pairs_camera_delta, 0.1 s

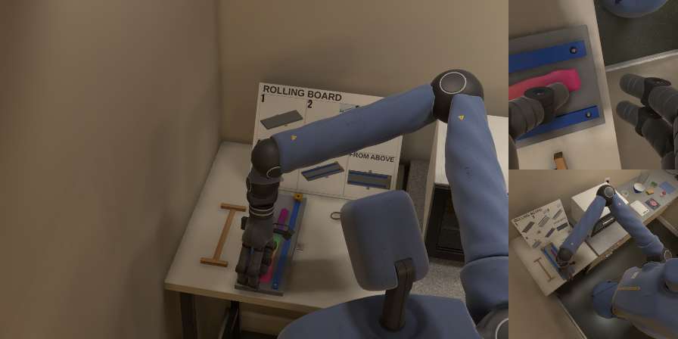R 9 263 2013, -5 88 47, -44 40 -80, 49, tips 0 -37 177, 15 35 178, -15 35 178. Base. Camera 1527, 0 -78 -63

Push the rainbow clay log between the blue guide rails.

position x=+0 y=+3 z=+4 grip=+1 thumb thumb_x=+0 thumb_y=+0 thumb_z=+0 index index_x=+0 index_y=+0 index_z=+0 middle middle_x=+0 middle_y=+0 middle_z=+0 | base forward=+0 left=+0 turn_left=+0.0
